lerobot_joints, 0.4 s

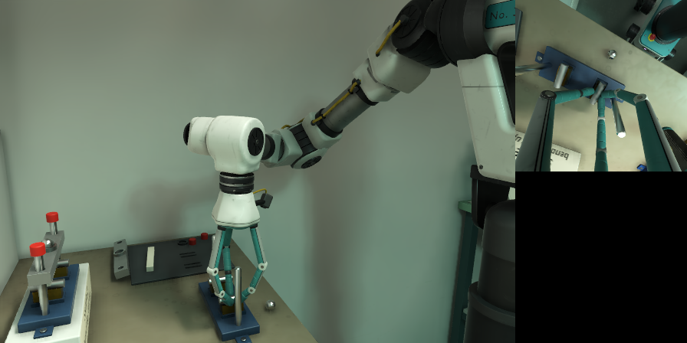R joints 17 50 -27 116 -128 100 130, 394 -242 45, 4 0 -100, 5 100 1, 11, tips 0 -22 199, 6 3 199, -5 4 199. Torso joints 440. Base. Camera 582 363 416, -36 -91 -21, -93 36 0
{"j1.pos": 17.5, "j2.pos": 49.5, "j3.pos": -26.8, "j4.pos": 116.1, "j5.pos": -128.5, "j6.pos": 100.3, "j7.pos": 130.3, "grip.pos": 6, "thumb_x.pos": 0.0, "thumb_y.pos": -22.3, "thumb_z.pos": 198.7, "index_x.pos": 6.4, "index_y.pos": 3.1, "index_z.pos": 198.8, "middle_x.pos": -5.4, "middle_y.pos": 3.5, "middle_z.pos": 199.4, "t1.pos": 439.7, "forward.pos": 0.0, "left.pos": 0.0, "turn_left.pos": 0.0}

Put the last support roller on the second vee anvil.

{"j1.pos": 17.4, "j2.pos": 49.5, "j3.pos": -26.8, "j4.pos": 116.0, "j5.pos": -128.6, "j6.pos": 100.3, "j7.pos": 130.3, "grip.pos": 23, "thumb_x.pos": 0.0, "thumb_y.pos": -28.0, "thumb_z.pos": 199.7, "index_x.pos": 21.2, "index_y.pos": 12.1, "index_z.pos": 199.5, "middle_x.pos": -21.4, "middle_y.pos": 12.3, "middle_z.pos": 199.4, "t1.pos": 439.7, "forward.pos": 0.0, "left.pos": -0.2, "turn_left.pos": 0.0}
